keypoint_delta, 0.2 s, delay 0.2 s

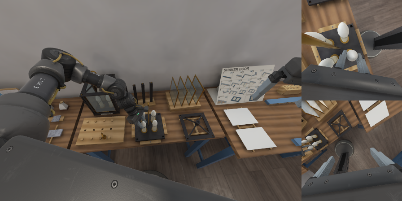R 392 268 214, 0 100 0, 97 0 -25, 110. L -49 645 317, 38 90 -19, -43 -1 -90, 31. Base. Head 14 52. Camera 774, 0 79 62, 100 0 0

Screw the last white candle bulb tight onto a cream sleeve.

R499500500 L501500502498500503497500492 B500500500
